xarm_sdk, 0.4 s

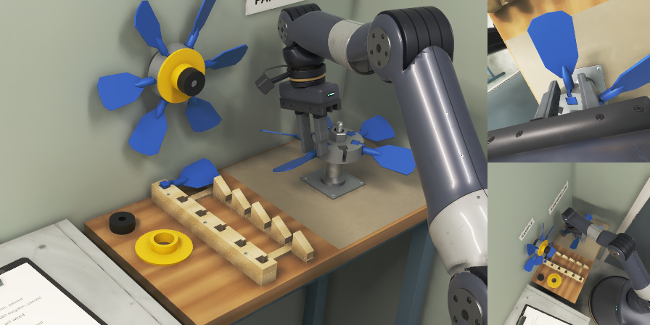R 539 -276 96, -27 5 -96, 95 -17 -27, 30. Base. Camera -160 814 831, 53 -67 -52, -76 -64 5
arm.set_servo_cartesian([539.3, -275.5, 95.6, -164.1, -0.2, 80.0])
arm.set_gripper_position(229)
base.move(0.0, 0.0, 0.0)

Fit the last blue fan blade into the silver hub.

arm.set_servo_cartesian([563.9, -242.4, 106.6, -161.5, -0.1, 53.9])
